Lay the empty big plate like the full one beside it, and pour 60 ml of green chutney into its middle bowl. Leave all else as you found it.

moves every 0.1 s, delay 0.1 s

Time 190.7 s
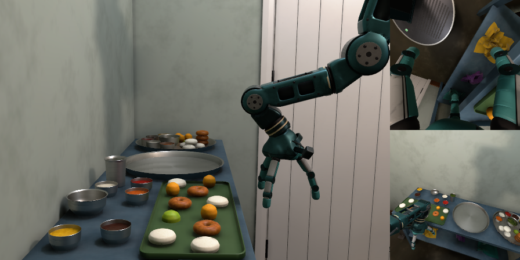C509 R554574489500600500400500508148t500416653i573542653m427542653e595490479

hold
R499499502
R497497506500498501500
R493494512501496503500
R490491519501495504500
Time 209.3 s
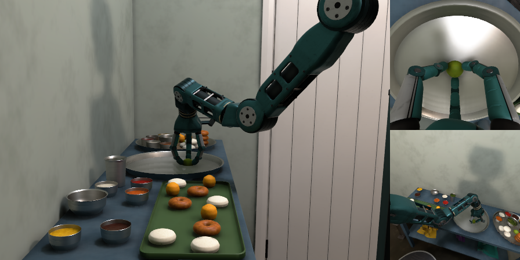C509 R495573577501600500495500400034t500474653i522513653m478513653e541529516

R499484496t500487500i511506499m489507499
R499479487500498501500t500488500i512507499m488507499
R499479476500496500500
R499483461500493500500i504502500
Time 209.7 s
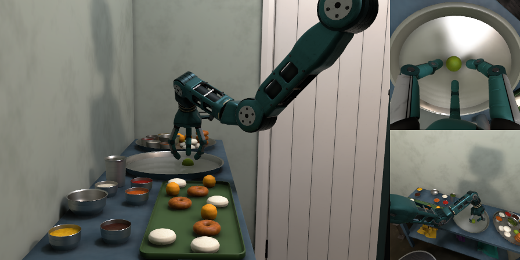C509 R495567575500600500495500400058t500461653i532518653m468518652e541529516

R498487449500491500500
R498492442499490500500
R498495441499489499500
R498499441499488499500
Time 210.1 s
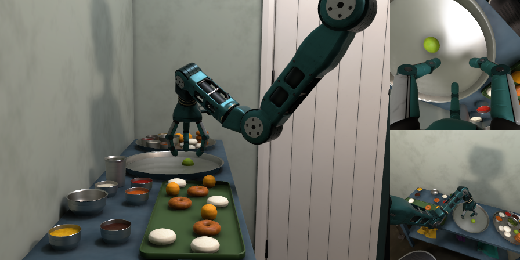C509 R494561556499600501507501400066t500459653i536521653m464521652e544535505

R498500441500487500500
R498501441500487500500
R498500440499486500500
R498500440499485499500
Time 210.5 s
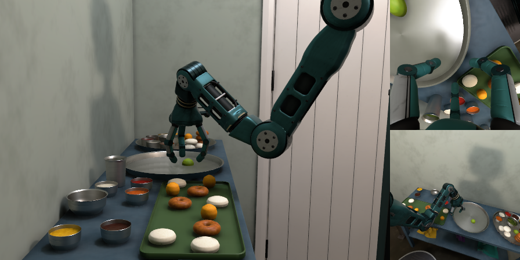C509 R493561531499600501525501403066t500459653i536521653m464521652e548541493

R498500441499484499500
R498501442499483500500
R498501441499483500500
R498501441499483500500
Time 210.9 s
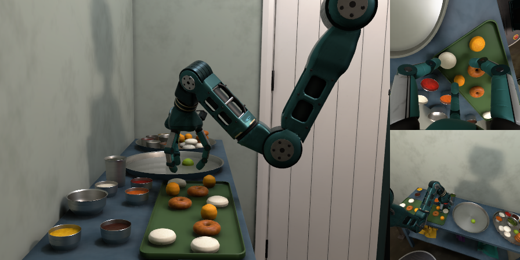C509 R493561507500600501546501411066t500459653i536521653m464521652e552544483

R498500442499482500500
R499502445499483500500
R499503451499485500500
R499505466499489500500
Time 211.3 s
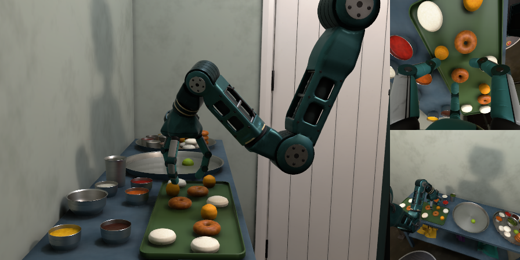C509 R492561482500600501567501426066t500459653i536521653m464521652e555545475

R499505481499494500500
R499504492499497500500
R499502497
hold
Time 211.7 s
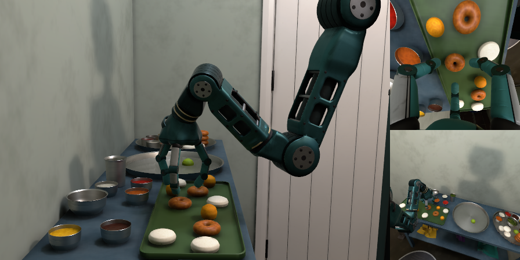C509 R492563472500600500575500434066t500459653i536521653m464521652e556545472

hold
hold
R500506500
R500512500
R500518500
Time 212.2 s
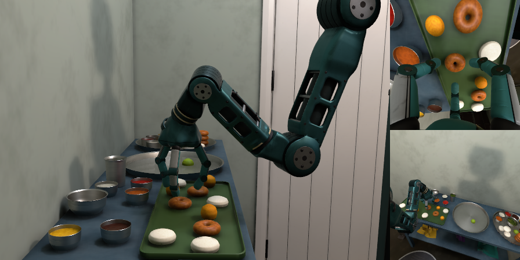C509 R492565472500600500575500434066t500459653i536521653m464521652e557546472

R500519500
R500517500
R500511501
R500506501
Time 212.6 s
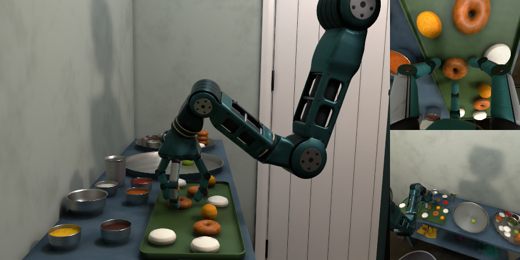C509 R492572472500600500575500434066t500459653i536521653m464521652e560547473

hold
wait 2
Rt500505500i496497500m504498500
hold
Rt500505500i495497500m504498500
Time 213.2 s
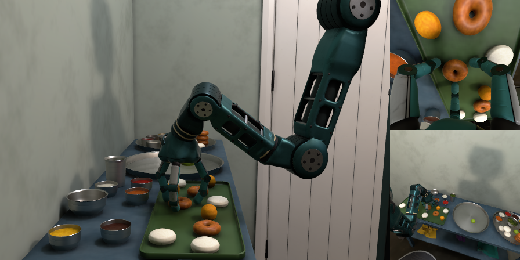C509 R492573472500600500575500434064t500460653i535520653m465520652e561547473

Rt500505500i495497500m504498500
Rt500505500i496497500m504498500
Rt500505500i496497500m504498500
Rt500501500i499499500m504498500
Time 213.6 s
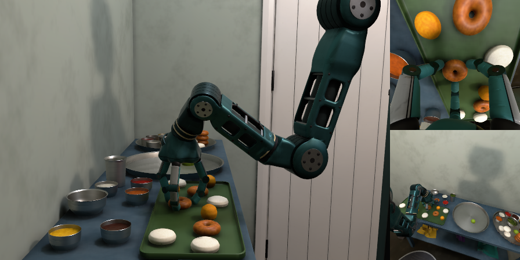C509 R492573472500600500575500434051t500467653i529517653m470518652e561547473

Rt500503499i496498499m503498499
Rt500506498i492495497m507496498
hold
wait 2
R500498500
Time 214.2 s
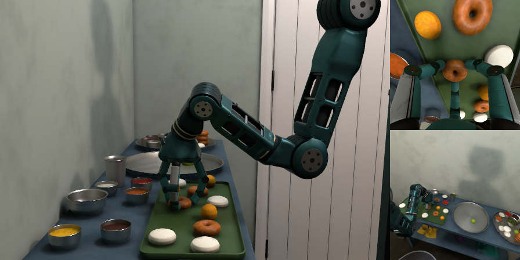C509 R492573472500600500575500434048t500468652i527516652m471517652e561547473

R500494500i494496498
R499488500
R500481501500501500500
R502478509500503500500
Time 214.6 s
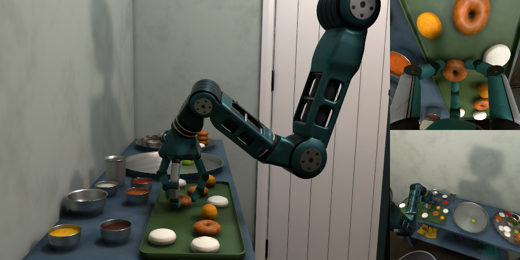C509 R491571472500600500575500434048t500468652i527516652m471517652e560547473

R504480520500506500500
R506485533500510499500
R508492545500514499500
R509496552501517500500
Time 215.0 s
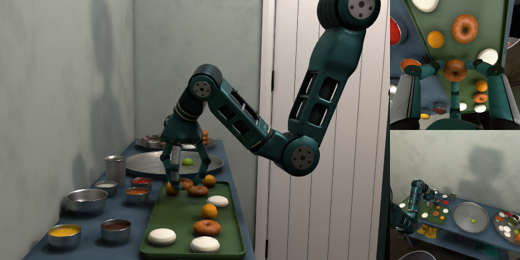C509 R493563480500600500569500428048t500468652i527516652m471517652e557546474

R510499554501518500500
R510500555500518500500
R510500555500517500500
R510500555501517500500
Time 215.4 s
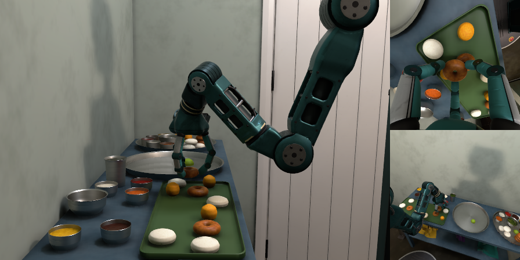C509 R497562502500600499549499413048t500468652i527516652m471517652e556546481

R510500554501517500500
R510500554501516500500
R510500554501515499500
R510499554501515499500
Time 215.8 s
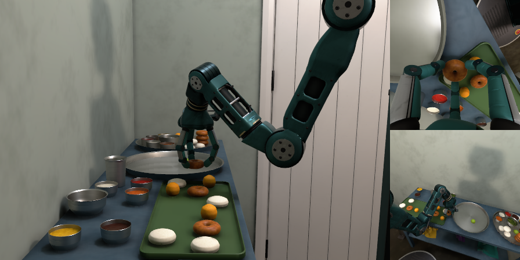C509 R501562525500600499527499404048t500468652i527516652m471517652e555544489

R510499554501515500500
R510500555501514500500
R510500555501513500500
R510500554501512500500
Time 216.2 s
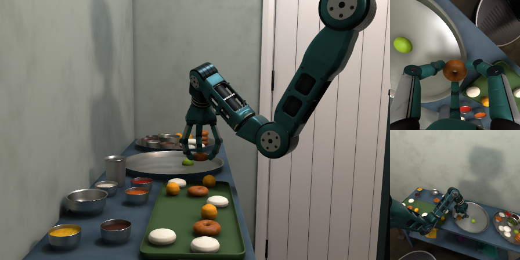C509 R505562548500600499506499400048t500468652i527516652m471517652e551541500

R510502553501511500500
R508507546501509500500
R506513536501507500500
R504518523501504500500
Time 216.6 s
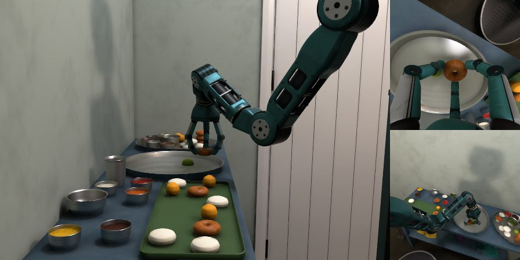C509 R509563569500600499490499401048t500468652i527516652m471517652e549536511

R502521510
R500519502
R500514499
R500508499
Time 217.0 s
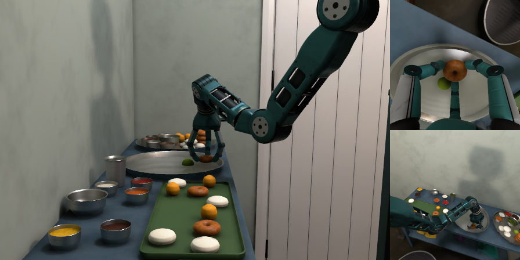C509 R510571576501600500486500401048t500468652i527516652m471517652e550535513

hold
hold
Rt500504499i496497499m505497499
R499499500t500501500i498499500m502499500
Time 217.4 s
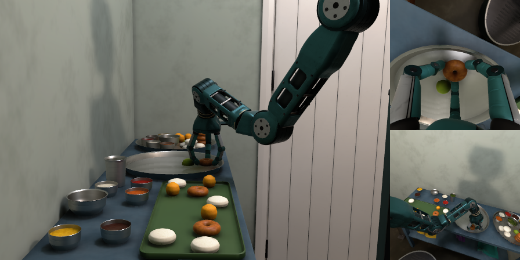C509 R510573575500600500486500401048t500468652i527516652m471517652e551536512

Rt500499500i501500500m499500500
R499498501t500499500i501501500m499501500
Rt500498500i502501500m498501500
R500497500t500498500i502501500m498501500
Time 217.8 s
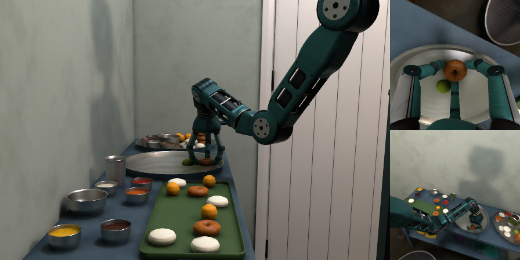C509 R510573576500600500486500401051t500467653i529517653m470517653e551536512

R500492499t500494500i505503500m495503500
R499485497t500493500i506503500m495503500
R499481489500498500500
R498480479500495500500
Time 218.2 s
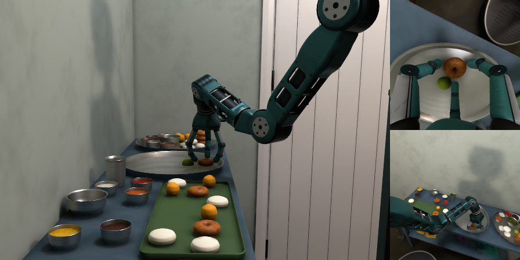C509 R510569575500600500486500401061t500461653i533519653m466520653e550535513

R497483467499492500500
R496487457499490500500
R496492450500488500500
R495495447500486500500
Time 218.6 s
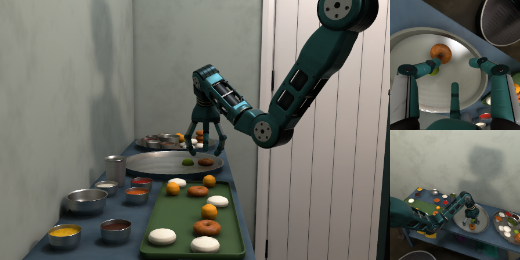C509 R509562563500600500496500400066t500459653i535520653m464521653e551538507

R495498445499485500500
R494499445499485500500
R495500446499484499500
R495501446499483499500
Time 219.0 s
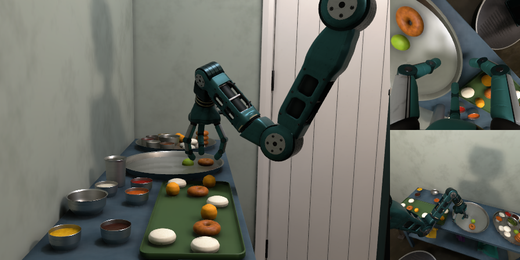C509 R507561540500600501517501401066t500459653i535520653m464521653e555543495

R495501446499482500500
R494500447499481500500
R495500449499481500500
R495501451499482500500
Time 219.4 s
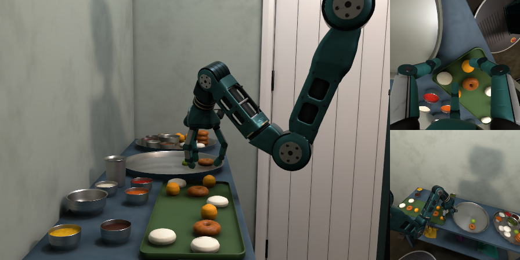C509 R505561518500600501542500409066t500459653i535520653m464521653e559546486

R495503455499483500500
R496503461499485500500
R498504474499489500500
R498505487500494500500
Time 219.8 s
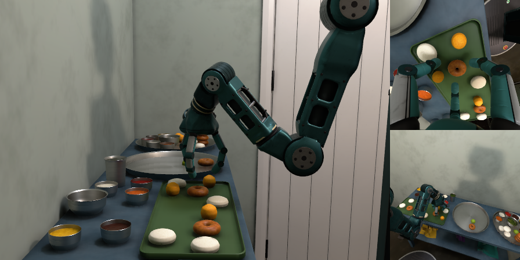C509 R503562499500600500563500422066t500459653i535520653m464521653e563548480

R499504495
R500503498
R500501499499500500500
hold
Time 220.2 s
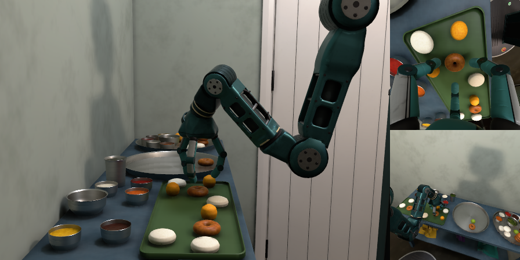C509 R502563495500600501567500426066t500459653i535520653m464521653e564548479

hold
hold
R500506500
R500512500
R500518500
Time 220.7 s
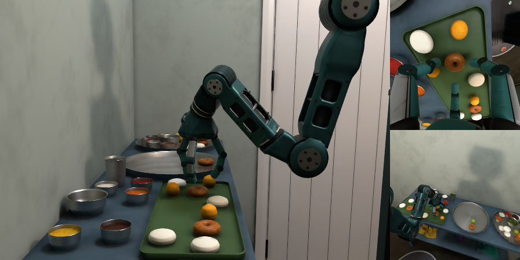C509 R502564495500600500567500426066t500459653i535520653m464521653e565548479

R499519500
R499517500
R499511500
R500506500
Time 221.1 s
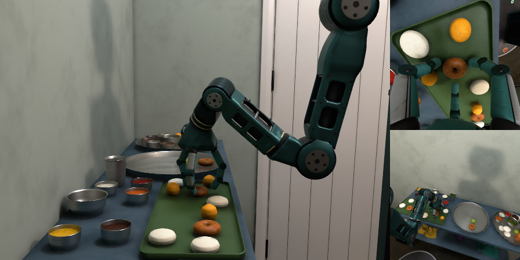C509 R502571495501600500567499426066t500459653i535520653m464521653e569549479

hold
hold
hold
Rt500506500i495497500m505497500
hold
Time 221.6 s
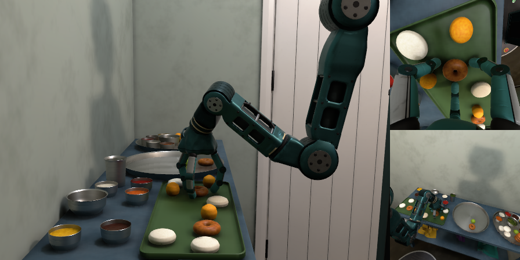C509 R502573495500600500567500426066t500459653i535520653m464521653e570549479

Rt500506500i495497500
Rt500506500i495497500m505497500
Rt500506500i495497500
Rt500506500i495497500m505497500
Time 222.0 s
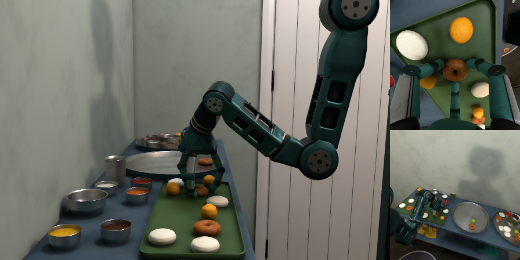C509 R502573495500600500567500426052t500466653i530517653m469518653e570549479

Rt500503499i497498499m503498499
Rt500506497i492496497m507496497
Rm508496497
hold
R500497500
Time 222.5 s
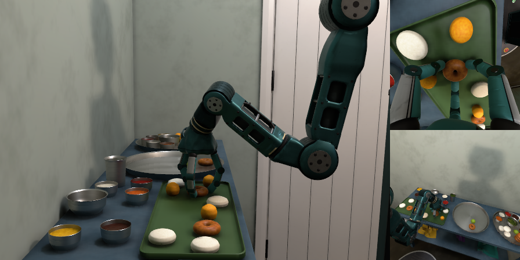C509 R502573495500600500567500426048t500469652i528516653m471517652e570549479

R500494500
R500488502
R501482506500502500500
R502479515500506500500
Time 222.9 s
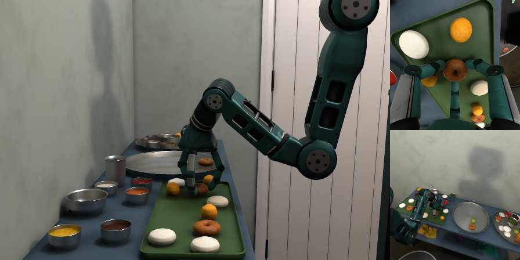C509 R502571495500600500567500426048t500469652i528516653m471517652e569549479

R502481526500511500500
R503485537500514500500
R505489546500517500500
R506493552500519500500
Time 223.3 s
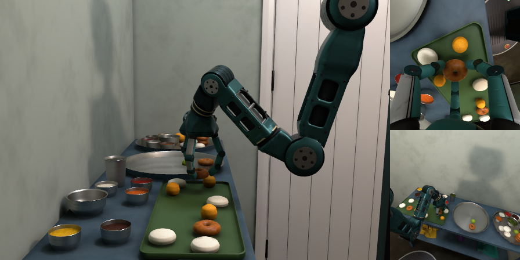C509 R503563505500600500556500417048t500469652i528516653m471517652e563547482

R506496554501520500500
R505497555501519500500
R505498556501518500500
R505500556501518500500
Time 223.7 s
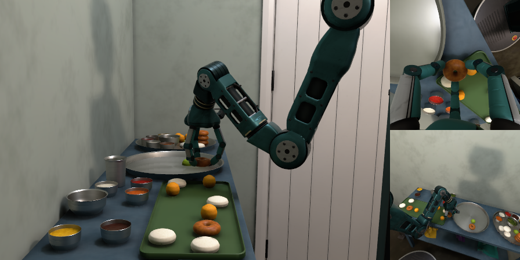C509 R505561527500600499531500405048t500469652i528516653m471517652e557545490

R506500556501517500500
R506500556501516500500
R506501556501515500500
R505504555501514500500
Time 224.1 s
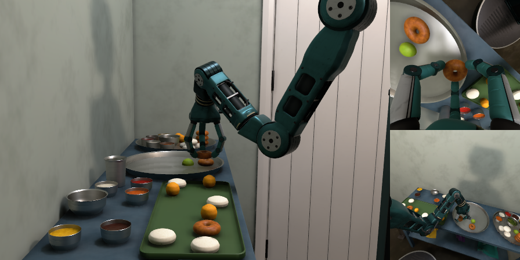C509 R508561551500600499507499400048t500469652i528516653m471517652e552541501

R505506552501513500500
R504509542501510500500
R502513528501506500500
R501514515501503500500
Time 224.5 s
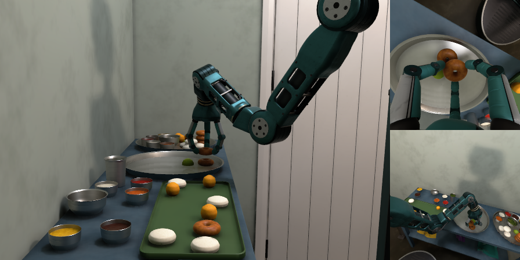C509 R510563572500600499489499401048t500469652i528516653m471517652e549535513

R500511505
R500506500
R499503499
hold
